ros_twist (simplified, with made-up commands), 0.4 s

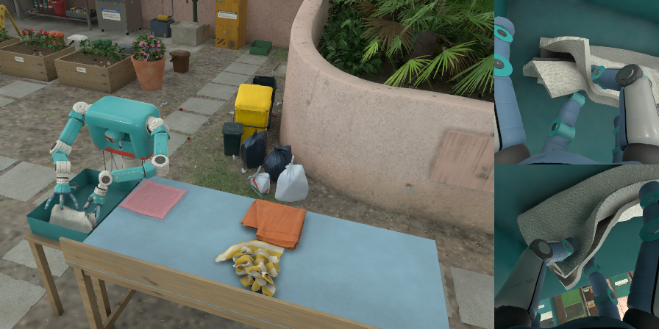R 691 20 762, 52 21 -83, 66 53 54, 4, tips 0 -7 123, 75 0 122, 0 10 125, -76 0 122. L 685 195 758, 54 -17 -82, 67 -50 55, 3, tips 0 20 123, 75 0 122, 0 3 124, -75 0 122. Base. Camera 1878 1394 2095, -80 -25 -54, -32 94 5

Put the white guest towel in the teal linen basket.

right_twist: {linear: {x: -0.040, y: -0.002, z: -0.035}, angular: {x: -0.03, y: 0.06, z: 0.01}}
right_gripper: {position: 0.000}
right_thumb: {thumb_x: 0.000, thumb_y: 0.000, thumb_z: 0.000}
right_index: {index_x: 0.000, index_y: 0.000, index_z: 0.000}
right_middle: {middle_x: 0.000, middle_y: 0.000, middle_z: 0.000}
right_ring: {ring_x: 0.000, ring_y: 0.000, ring_z: 0.000}
left_twist: {linear: {x: -0.041, y: -0.001, z: -0.035}, angular: {x: 0.01, y: 0.06, z: 0.01}}
left_gripper: {position: 0.000}
left_thumb: {thumb_x: 0.000, thumb_y: 0.000, thumb_z: 0.000}
left_index: {index_x: 0.000, index_y: 0.000, index_z: 0.000}
left_middle: {middle_x: 0.000, middle_y: 0.000, middle_z: 0.000}
left_ring: {ring_x: 0.000, ring_y: 0.000, ring_z: 0.000}
cmd_vel: {linear: {x: 0.000, y: 0.000}, angular: {z: 0.000}}
